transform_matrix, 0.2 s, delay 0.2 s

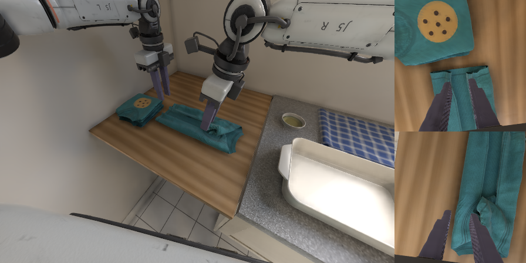R 442 42 114, 6 19 -98, 95 -30 0, 32. L 575 240 102, 0 0 -100, 95 -31 0, 30. Base. Head 12 49. Camera 147 15 403, 65 13 -75, 20 -98 0
right matrix: 0.292 0.954 0.062 0.442 0.936 -0.299 0.189 0.042 0.199 0.003 -0.980 0.114; gripper: 0.032
left matrix: 0.306 0.952 0.002 0.575 0.952 -0.306 -0.001 0.240 -0.001 0.002 -1.000 0.102; gripper: 0.030
base: 0.000 0.000 0.000
head: 0.202 0.849

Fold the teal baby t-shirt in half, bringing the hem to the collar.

right matrix: 0.306 0.950 0.070 0.444 0.927 -0.314 0.204 0.049 0.215 0.002 -0.977 0.113
left matrix: 0.345 0.939 0.001 0.578 0.939 -0.345 -0.002 0.240 -0.001 0.002 -1.000 0.102; gripper: 0.036
